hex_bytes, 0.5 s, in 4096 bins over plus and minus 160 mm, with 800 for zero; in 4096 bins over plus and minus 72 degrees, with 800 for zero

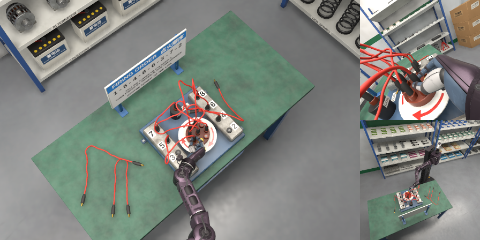R 82 1612 561, -18 33 93, 98 -1 19, 3, tips 13 29 104, 13 50 105, 6 38 52, -9 36 47, -18 35 43. Base. Camera 1744, 1 93 38, 100 -1 0

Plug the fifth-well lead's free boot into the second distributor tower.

7F6803812800800800FFF800800800800800800800800800800800800800800800800800800
